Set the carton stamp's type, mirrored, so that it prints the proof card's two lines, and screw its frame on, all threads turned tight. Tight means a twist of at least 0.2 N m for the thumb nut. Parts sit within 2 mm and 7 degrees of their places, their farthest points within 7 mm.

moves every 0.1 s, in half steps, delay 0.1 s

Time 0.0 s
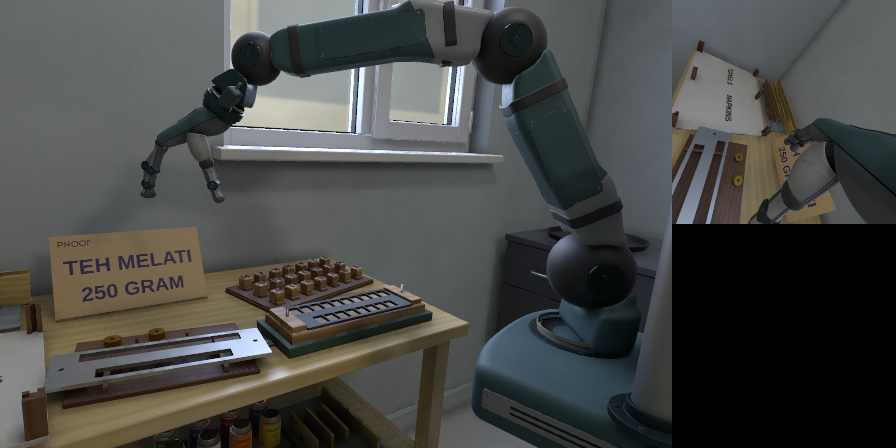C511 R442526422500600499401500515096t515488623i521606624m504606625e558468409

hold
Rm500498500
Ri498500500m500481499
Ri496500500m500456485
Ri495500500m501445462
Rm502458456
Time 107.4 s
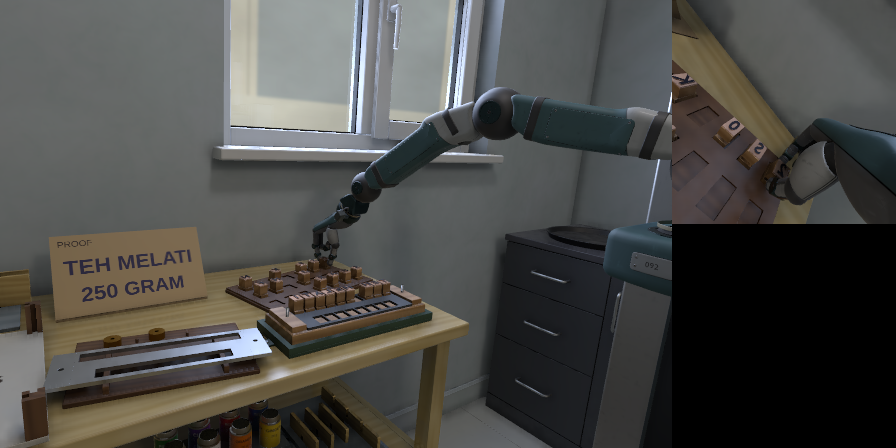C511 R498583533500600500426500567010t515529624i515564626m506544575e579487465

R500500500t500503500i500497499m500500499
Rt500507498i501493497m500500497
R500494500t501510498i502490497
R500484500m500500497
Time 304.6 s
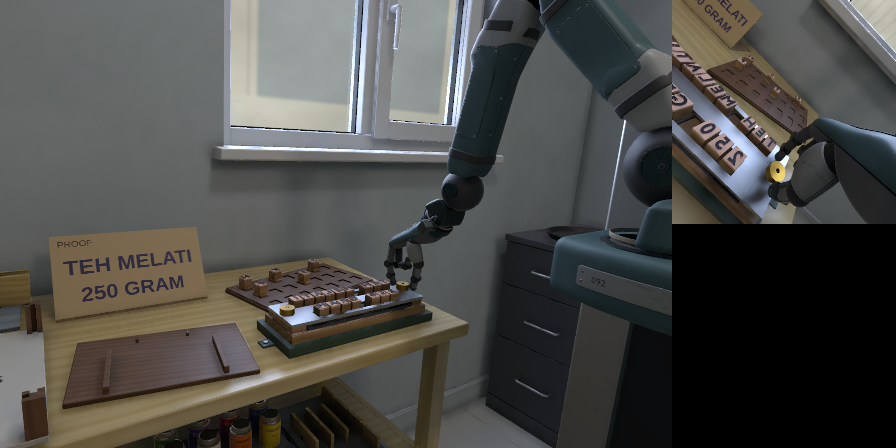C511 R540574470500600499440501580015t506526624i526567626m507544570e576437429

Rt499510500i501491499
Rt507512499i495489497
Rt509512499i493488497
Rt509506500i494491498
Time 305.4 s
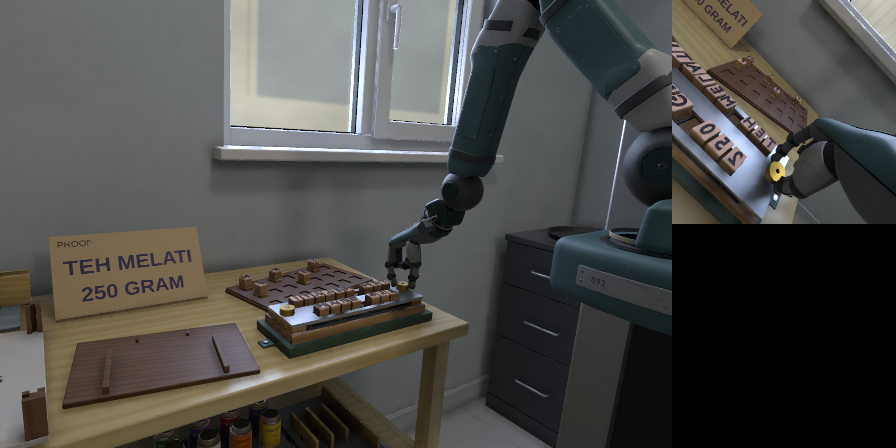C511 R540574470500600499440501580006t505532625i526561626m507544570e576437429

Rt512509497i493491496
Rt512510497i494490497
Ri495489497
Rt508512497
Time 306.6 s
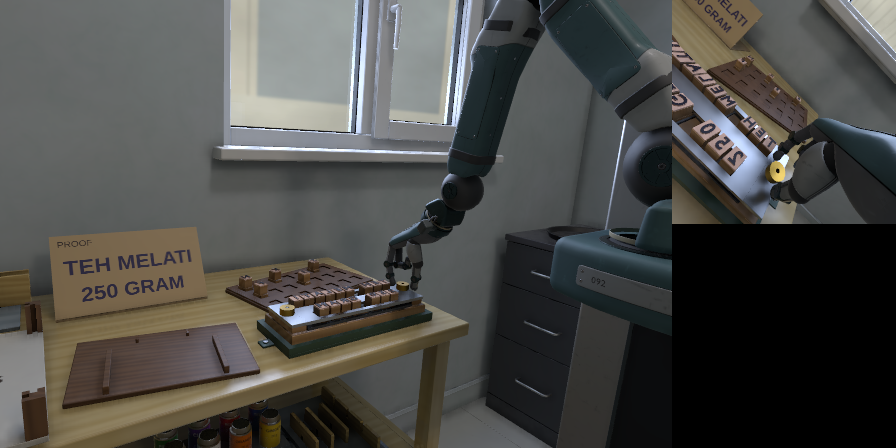C511 R540574470500600499440501580013t503527625i528566626m507544570e576437429

Rt504511499i497490498
Rt509512499i494488497
Rt510507500i494491498
hold
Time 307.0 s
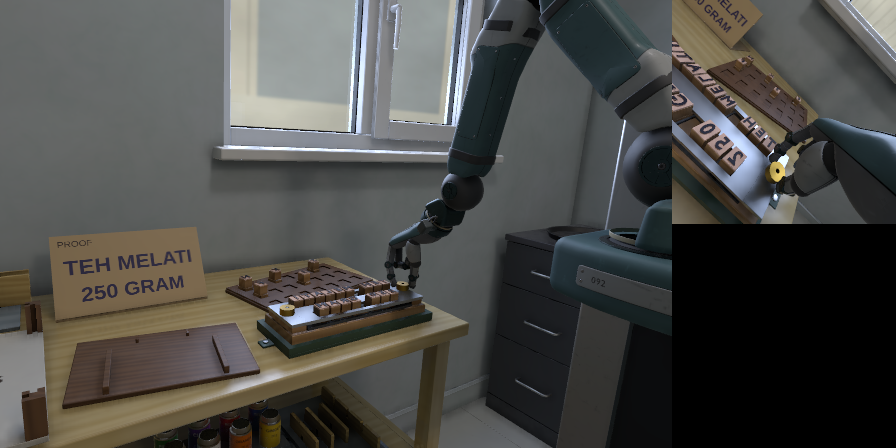C511 R540574470500600499440501580002t502535624i529559625m507544570e576437429

Rt510506499i494492497
Rt511507498i494492496
Rt512508497i493492496
Rt512509497i493491496
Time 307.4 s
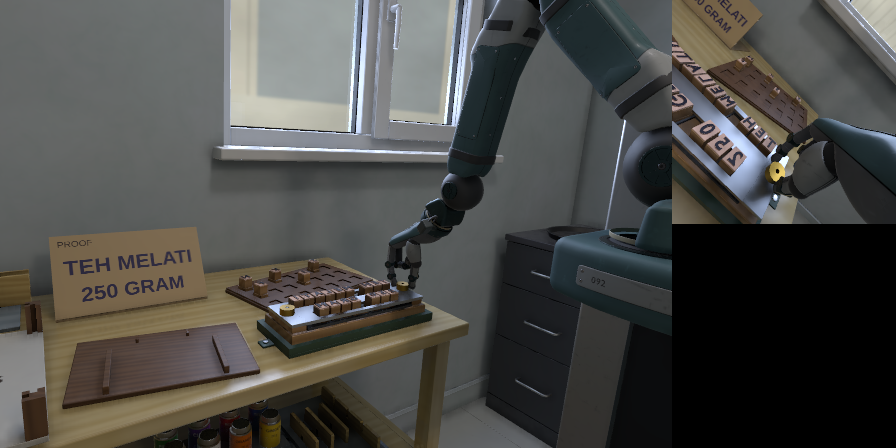C511 R540574470500600499440501580006t505532625i526561626m507544570e576437429

Rt512510497i493491497
Rt511511497i494489497
Ri497489497
Rt505499500i498501500
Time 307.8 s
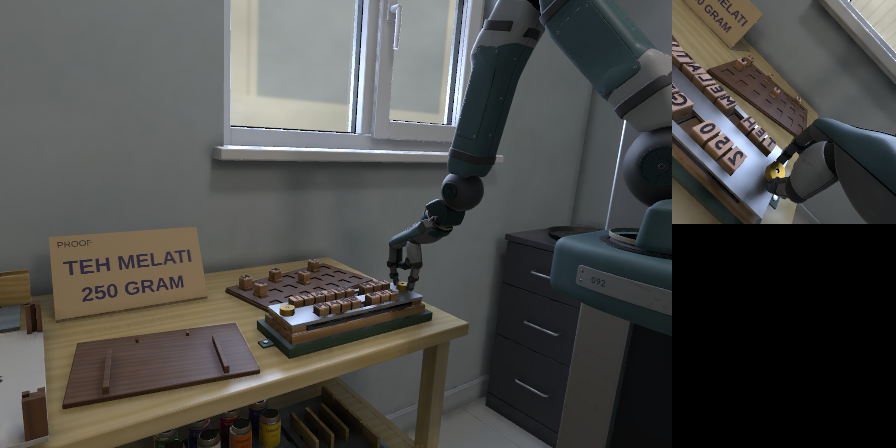C511 R541574470500600499440501580011t514529625i516564626m507544570e576437429

Rt503496500i499504500
Rt502496500i499505500
Rt497497499i502503499
Rt490500499i509500499
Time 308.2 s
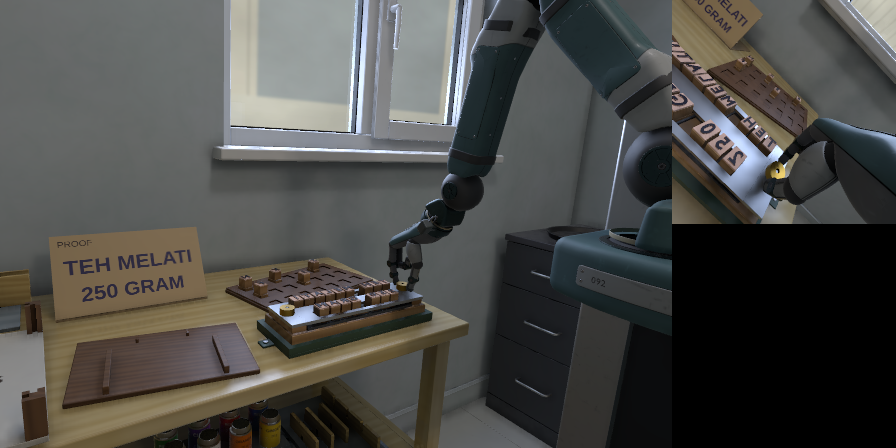C511 R540574470500600499440501580016t518525625i515568626m507544570e576437429

Rt484504500i514496500
Rt484507500i514493500
Rt491508500i508492500
Rt501510500i500490499
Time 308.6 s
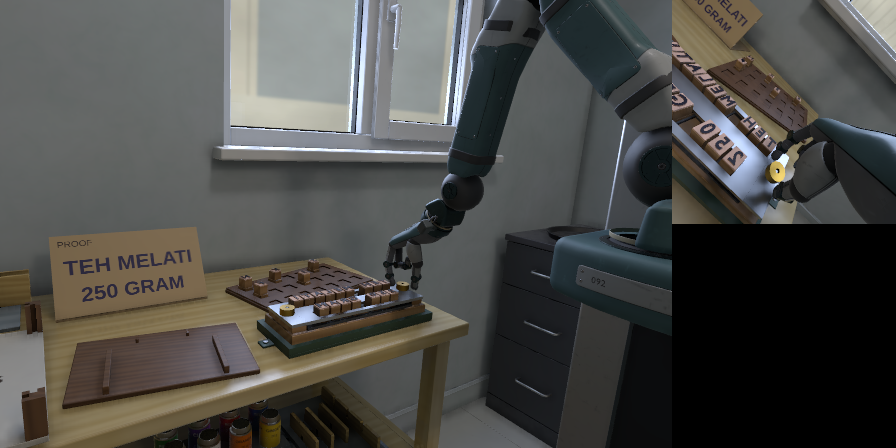C511 R540574470500600499440501580008t499530625i531562625m507544570e576437429

Rt508512499i494489498
Rt509512499i493489497
Rt510507499i495492497
Ri495492497
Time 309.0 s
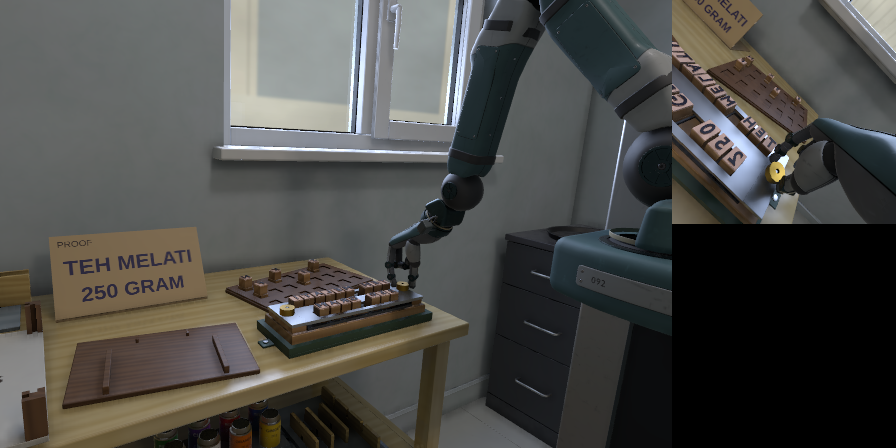C511 R540574470500600499440501580002t501535625i528560626m507544570e576437429

Rt511506498i494492496
Rt512507498i493492497
Rt512508497i493491496
Rt512509497i493490496
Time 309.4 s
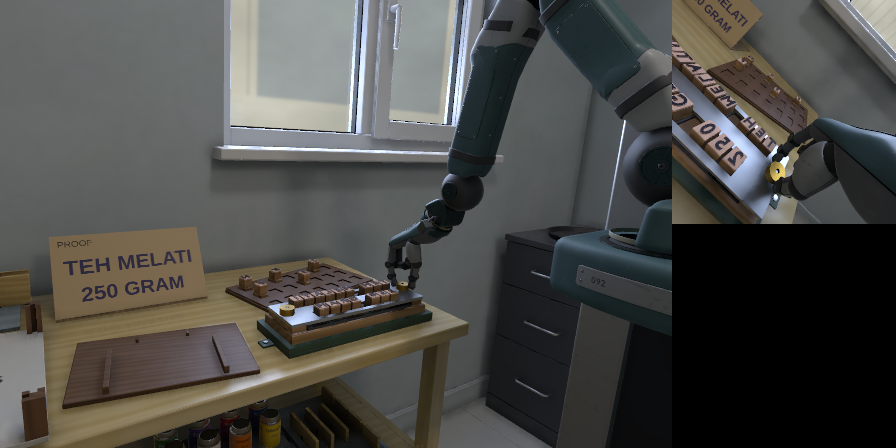C511 R540574470500600499440501580007t506531625i524562626m507544570e576437429

Rt511511496i494490496
Rt510512497
Ri499489497
Rt503498500i499502500
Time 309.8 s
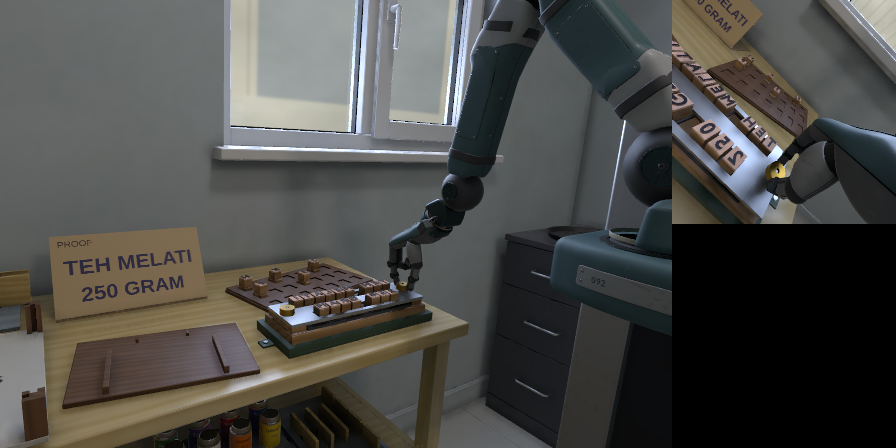C511 R541574470500600499440501580011t515528625i515564625m507544570e576437429

Rt502495499i499505500
Rt500495500i500505500
R500500500t493498500i506502500
Rt486502500i513498500
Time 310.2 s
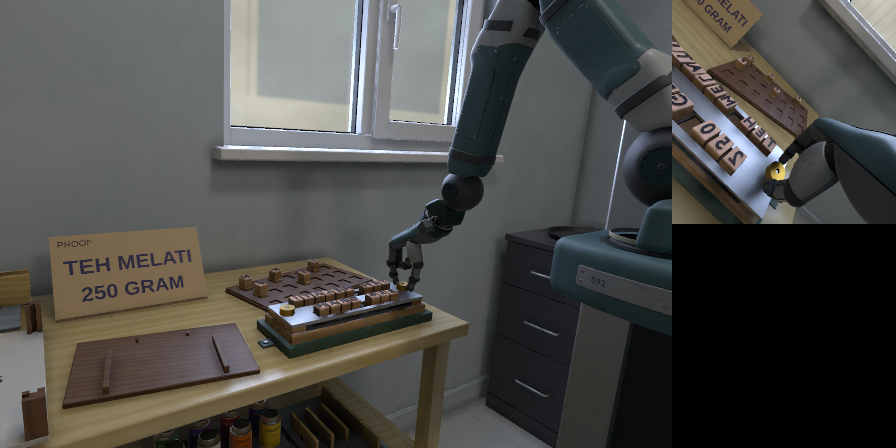C511 R540574470500600499440501580017t516524624i515569625m507544570e576437429

Rt484507500i516494500
Rt489508500i511492500
Rt498510500i503491499
Rt506512499i496489498
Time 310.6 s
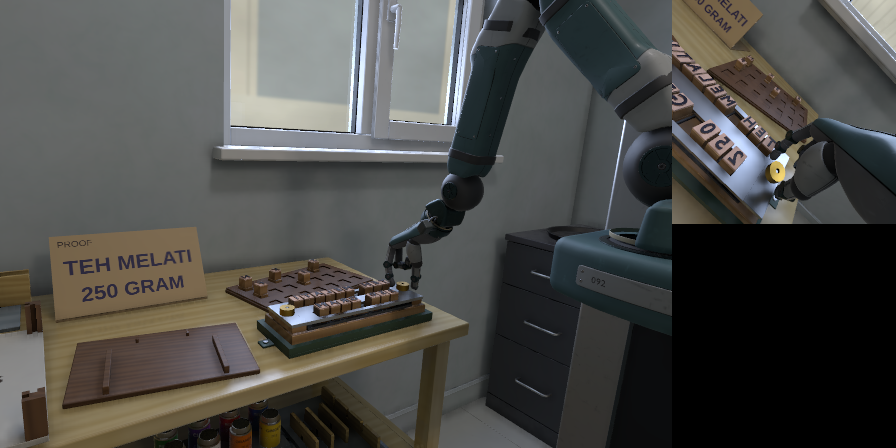C511 R541574470500600499440501580006t500532625i531561625m507544570e576437429

Rt509512499i493488497
Rt510507499i494491497
hold
Rt510506499i494492497
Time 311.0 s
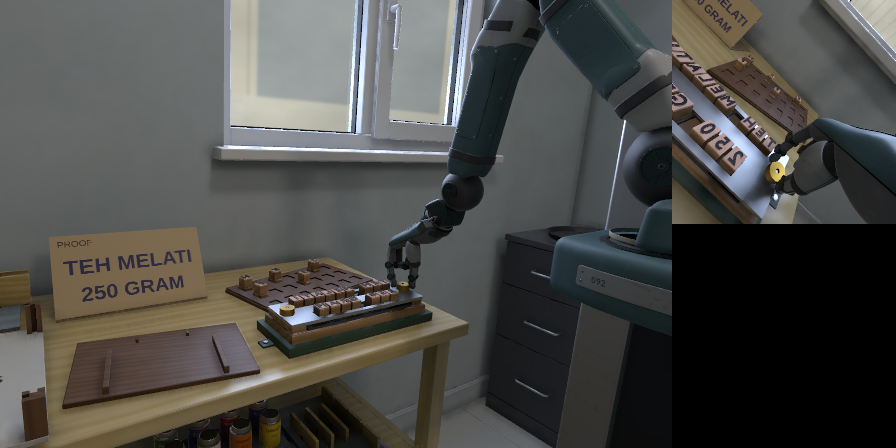C511 R540574470500600499440501580003t503534625i529559626m507544570e576437429

Rt511507498i493492497
Rt512508497i493492496
Rt512509497i493491496
Rt512510496i494490496
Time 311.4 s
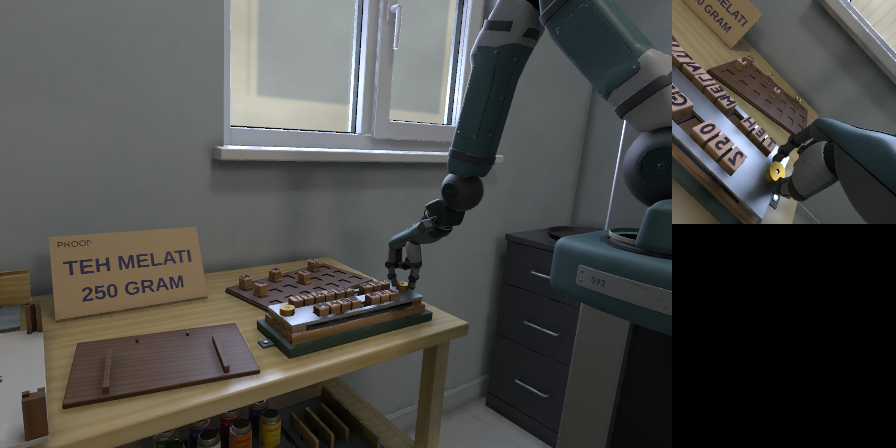C511 R540574470500600499440501580008t508530625i523563626m507544570e576437429

Rt511511497i495489497
hold
Rt504499500i498501500
Rt502496500i499504500
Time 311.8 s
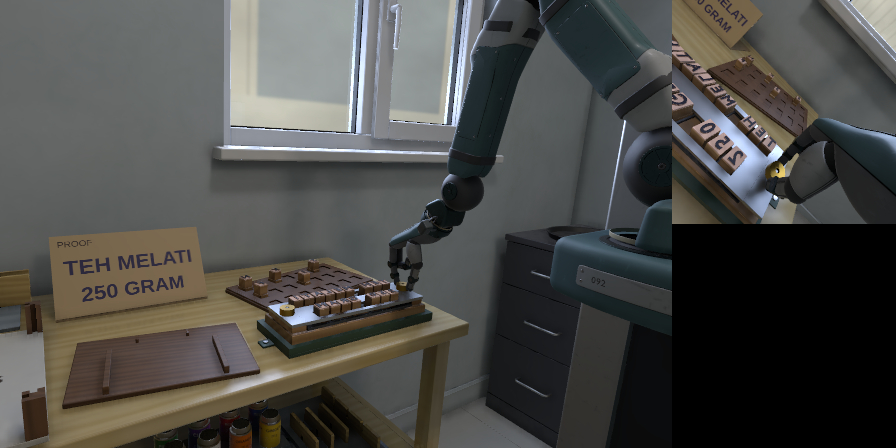C511 R541574470500600499440501580012t516528625i515565626m507544570e576437429

Rt501496500i499505500
Rt496497500i504503500
Rt489500500i511500500
Rt484505500i515495500
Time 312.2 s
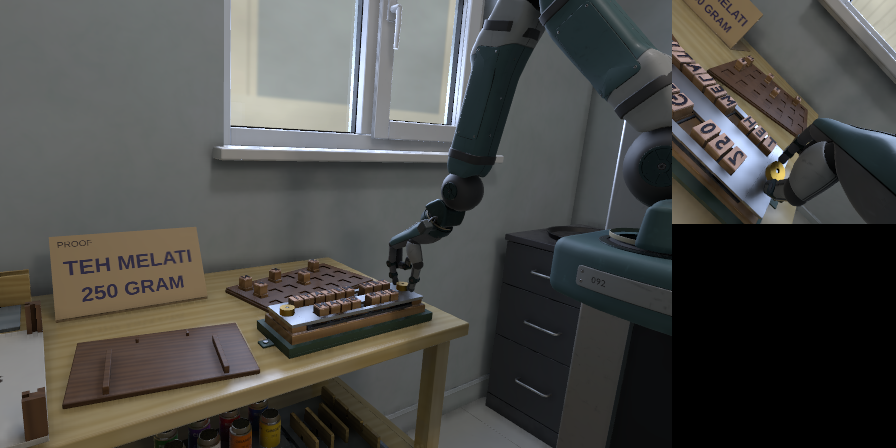C511 R540574470500600499440501580017t513524625i519569626m507544570e576437429

Rt485508500i513493500
Rt493509499i506492499
Rt502511499i498490498
Rt509512499i494488497
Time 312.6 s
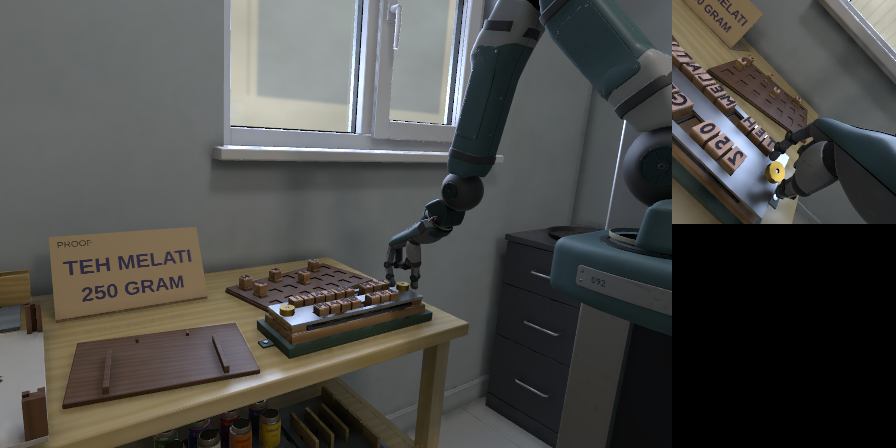C511 R541574470500600499440501580005t499532625i531561625m507544570e576437429

Rt511507500
Ri495492497
Rt510506499i494492497
Rt510507498i493492497
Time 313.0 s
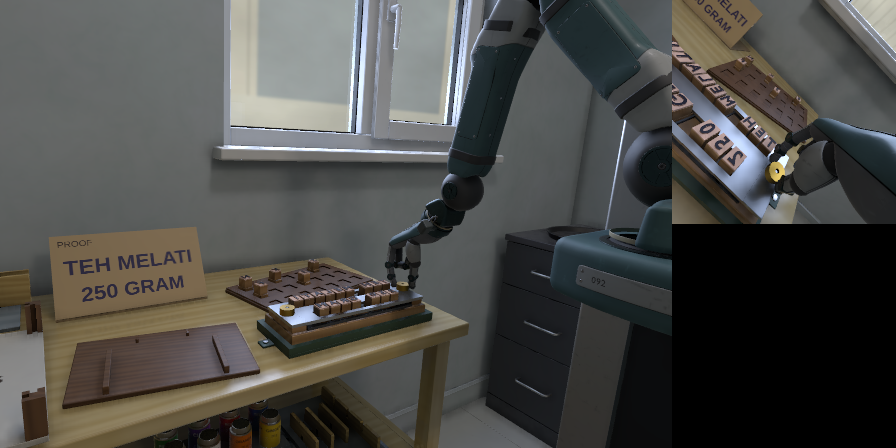C511 R540574470500600499440501580003t503534625i529560626m507544570e576437429

Rt511507497i493492496
Rt512508497i493491496
Rt512509497i493490496
Rt512511497
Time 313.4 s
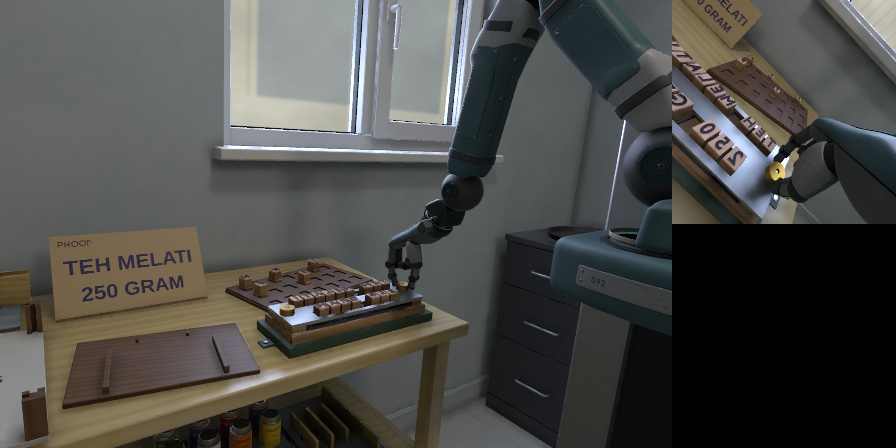C511 R540574470500600499440501580009t509530624i521563626m507544570e576437429

Ri497489497
Rt505500499i498501500
Rt503497499i498503500
Rt502495500i499505500
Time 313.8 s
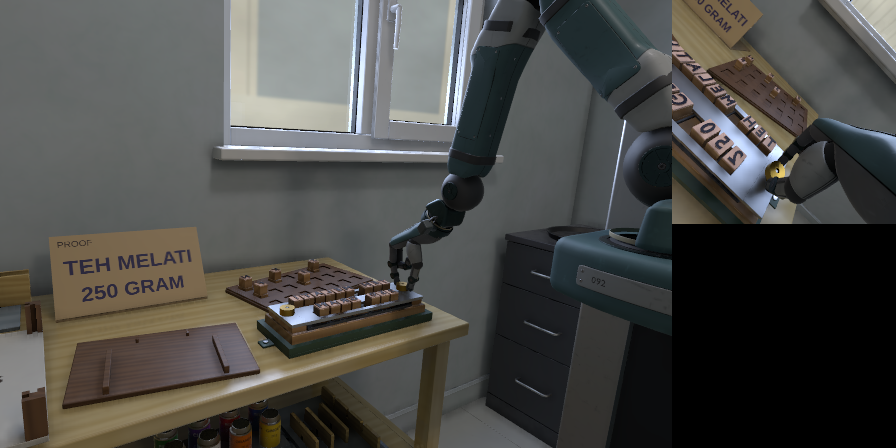C511 R541574470500600499440501580013t516527624i515566626m507544570e576437429

R500500500t498497500i501503500
Rt492499500i508501500
Rt485503500i514497500
Rt484507500i515493500
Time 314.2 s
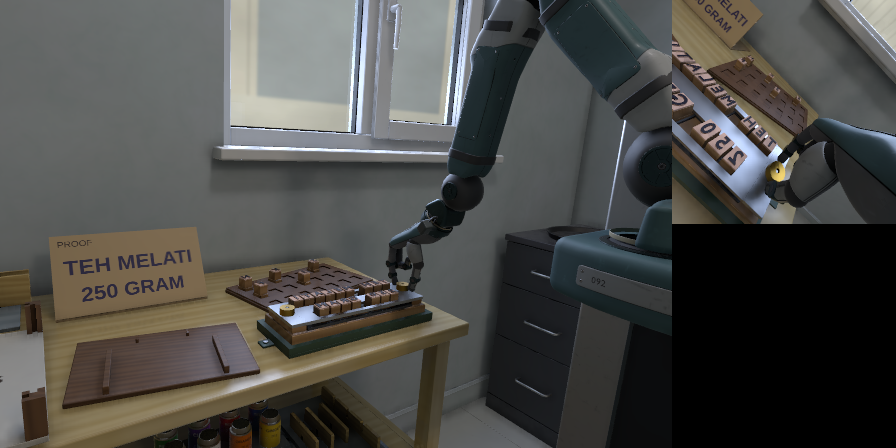C511 R540574470500600499440501580016t509525624i522568626m507544570e576437429

Rt490508500i509492500
Rt499510500i501491499
Rt507512499i495489497
Rt509512499i493488497
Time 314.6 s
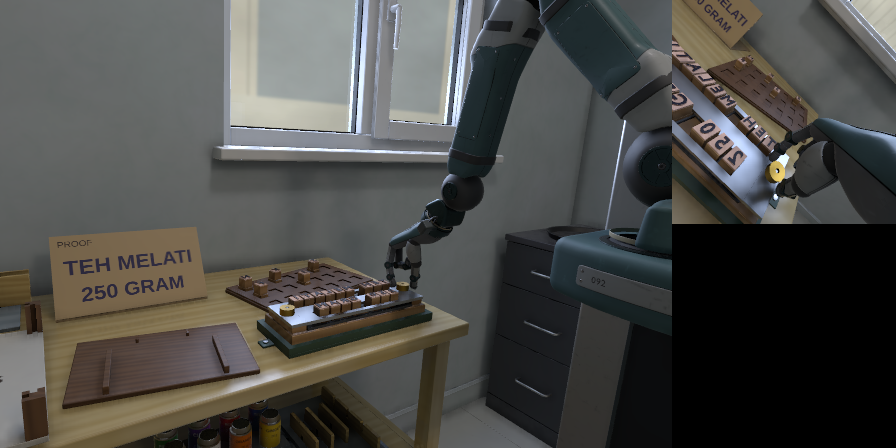C511 R540574470500600499440501580002t501535625i530559625m507544570e576437429

Rt510507499i495491497
Rt510506499i494492497
Rt511506499
Rt511507498i493492496
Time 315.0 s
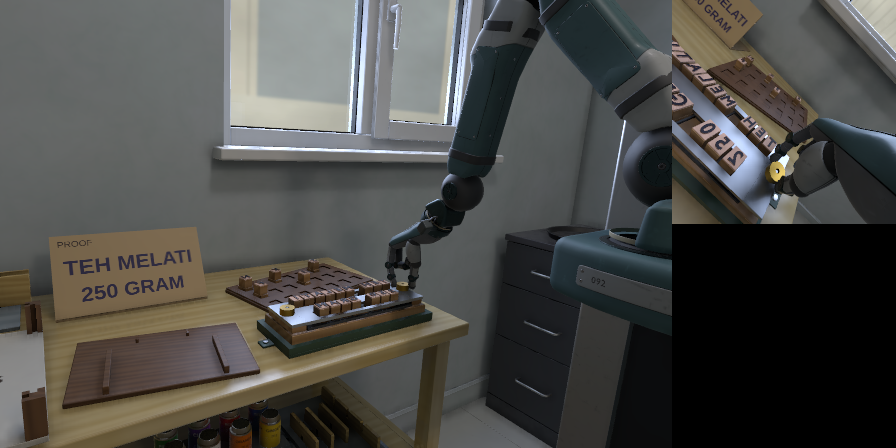C511 R540574470500600499440501580004t504533625i528560626m507544570e576437429

Rt512508497i493491496
Rt512509497i493491496
Rt511510497i494490497
Rt510512497i496489497
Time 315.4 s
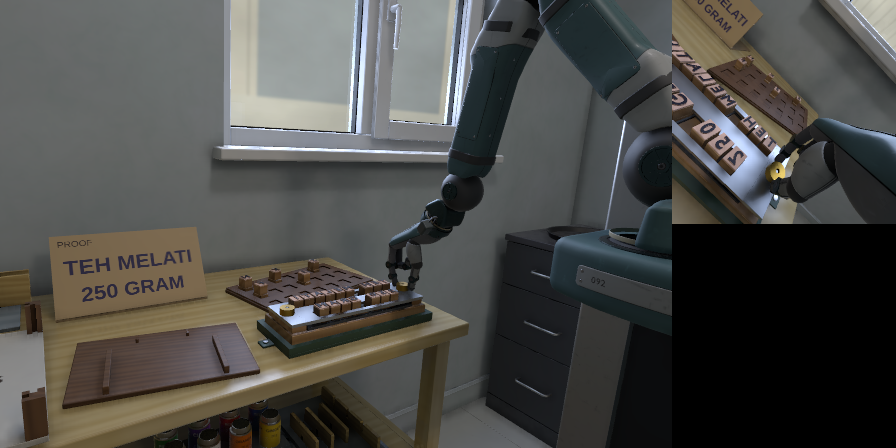C511 R540574470500600499440501580010t511529625i520564626m507544570e576437429

hold
Rt504498500i498501500
Rt503495500i499504500
Rt501495500i499505500
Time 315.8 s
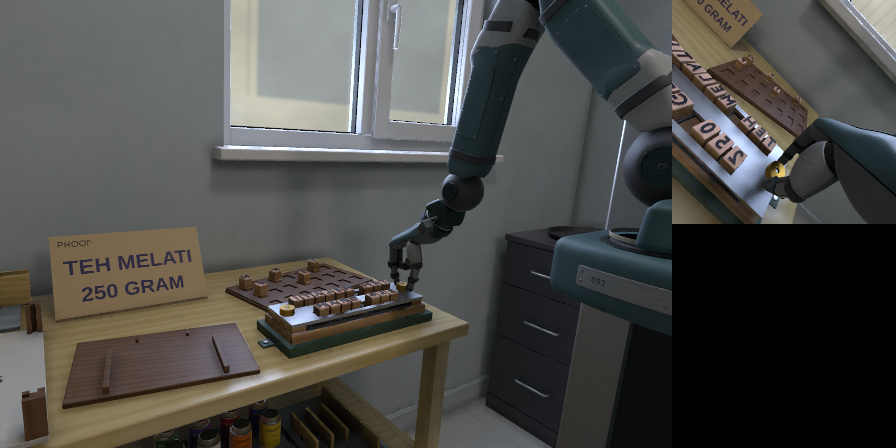C511 R541574470500600499440501580014t517526625i515566626m507544570e576437429

Rt495497499i505503499
Rt487501500i512499500
Rt483506500i515494500
Rt487508500i512492500
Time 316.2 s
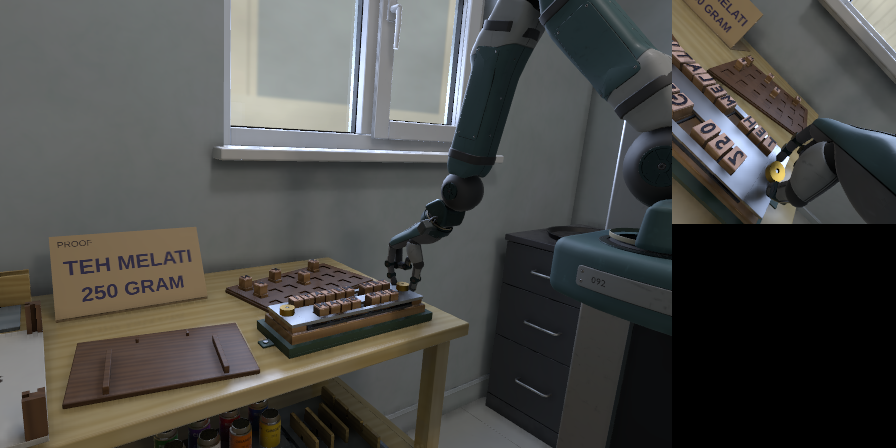C511 R540574470500600499440501580017t509524625i523568626m507544570e576437429

Rt496510499i505491499
Rt504511499i497490498
Rt509512499i494488497
Rt510507500i494491498
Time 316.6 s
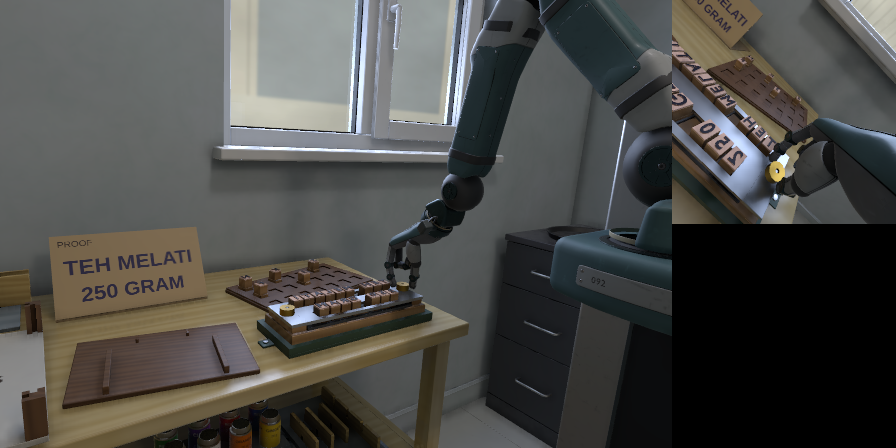C511 R540574470500600499440501580002t502534624i530559625m507544570e576437429

hold
Rt510506499i494492497
Rt510507498i493492496
Rt512508497i493492496
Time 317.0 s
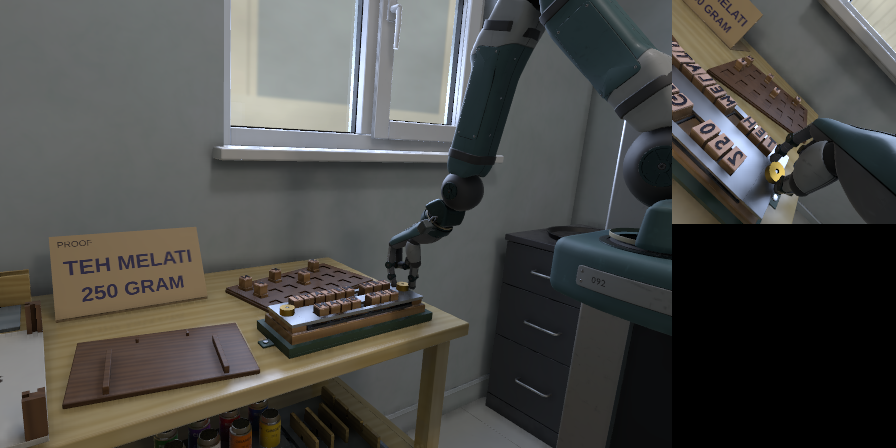C511 R540574470500600499440501580005t504533625i527561626m507544570e576437429

Rt512509497i493491496
Rt512510497i494490497
Rt511511497i495489497
hold
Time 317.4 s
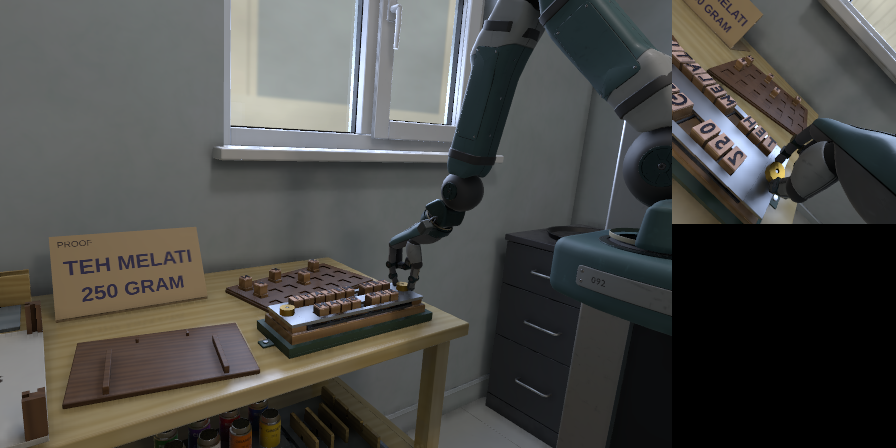C511 R541574470500600499440501580010t513529625i518564626m507544570e576437429

Rt504499500i497501500
Rt503496499i498504499
Rt503495499i499505499
Rt498497500i502503500
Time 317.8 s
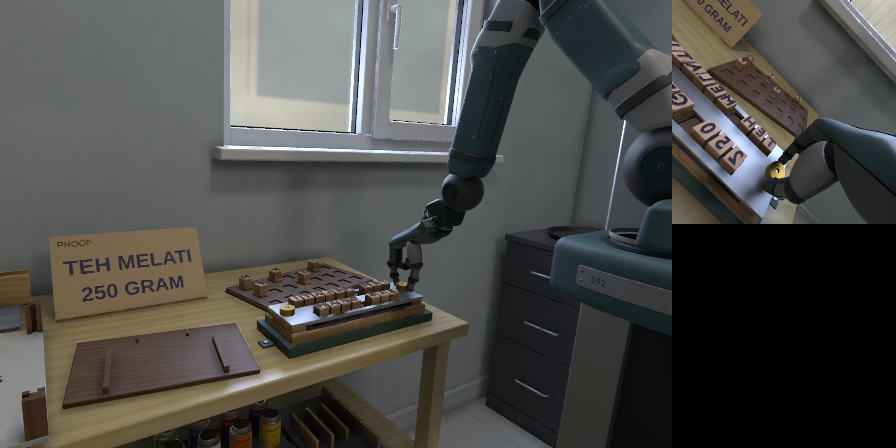C511 R540574470500600499440501580015t517525624i515568625m507544570e576437429

Rt490500500i509500500
Rt484504500i515496500
Rt484507500i515493500
Rt492508500i508492500
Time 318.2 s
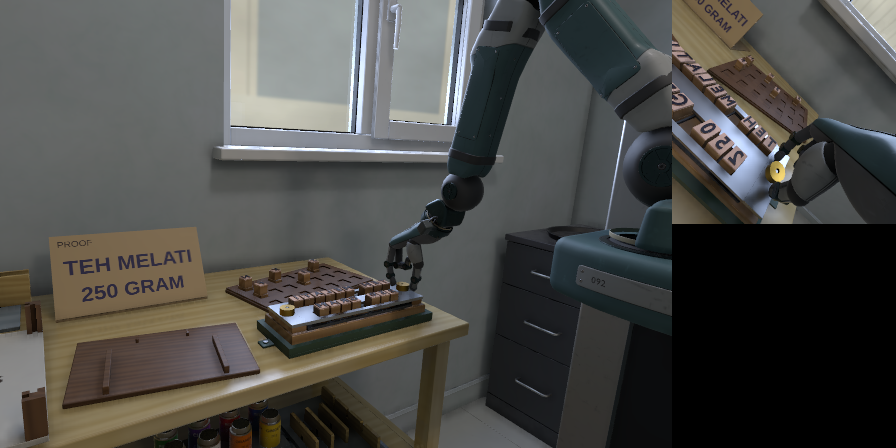C511 R540574470500600499440501580014t505526625i527567626m507544570e576437429

Rt501510500i499490499
Rt508513499i494488497
Rt509512498i493488496
Rt509507499i494491497
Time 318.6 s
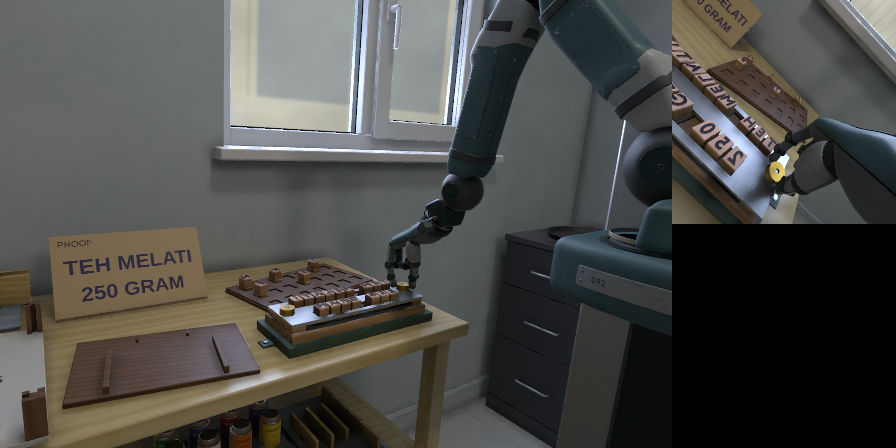C511 R540574470500600499440501580002t502535625i530559625m507544570e576437429

Rt510506499i494492497
Rt511506499i494492497
Rt512507498i494492496
Rt512508497i493491496
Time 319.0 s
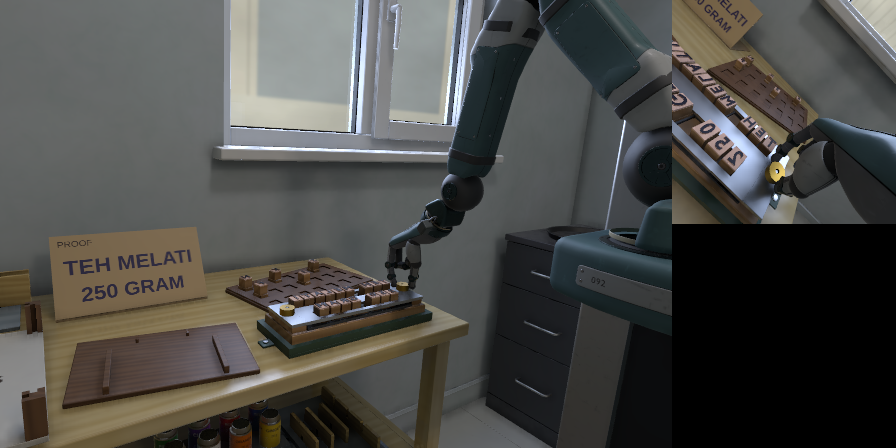C511 R540574470500600499440501580005t504533625i526561626m507544570e576437429

Rt513509497i493490496
Rt512510497i494489497
Rt510512497i496489497
hold
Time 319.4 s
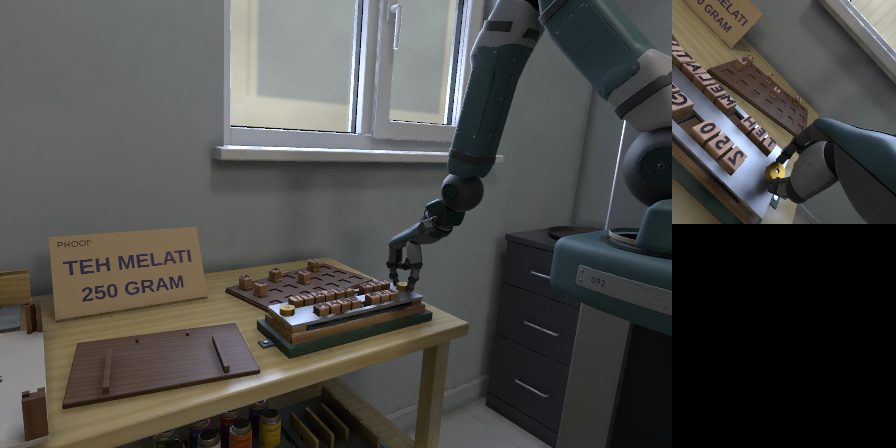C511 R541574470500600499440501580011t514529625i516565626m507544570e576437429

Rt503498500i498502500
R500500500t502495500i499505500
Rt500495500i500504500
Rt493498500i506502500
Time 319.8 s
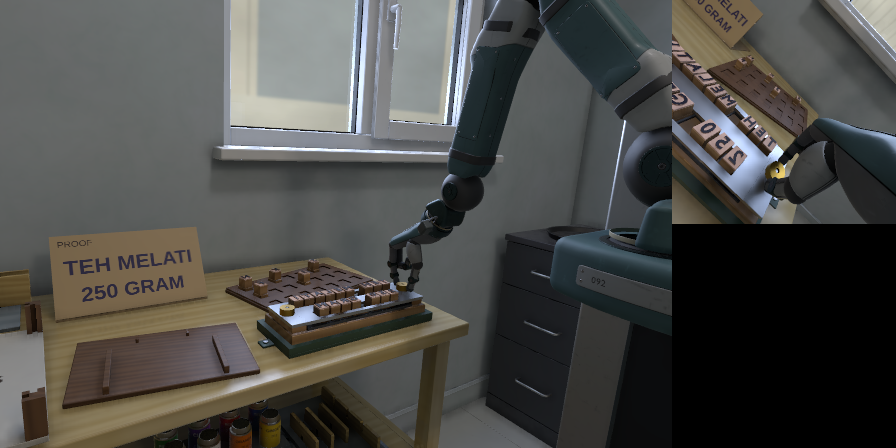C511 R541574470500600499440501580015t517526625i515568626m507544570e576437429

R500500500t486502500i513498500
Rt484506500i516494500
Rt489508499i511492499
Rt498510499i503491499
